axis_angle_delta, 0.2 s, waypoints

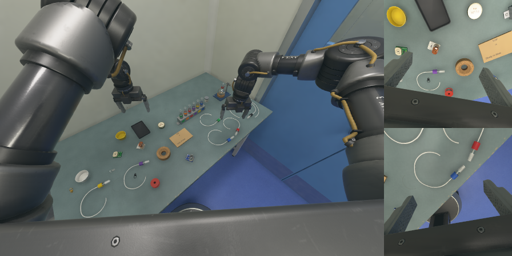R 580 -250 197, 0 0 -100, 0 -100 0, 110. L 594 249 262, 0 0 -100, 0 -100 0, 110. Base. Camera 124 -5 715, 60 -3 -80, -5 -100 0

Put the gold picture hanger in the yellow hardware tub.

right position: 0.0 0.0 0.0
left position: -1.9 2.2 -0.9; rotation: 0.00 0.00 1.00 4.0; gripper: 8.4
base: 0.0 0.0 0.0
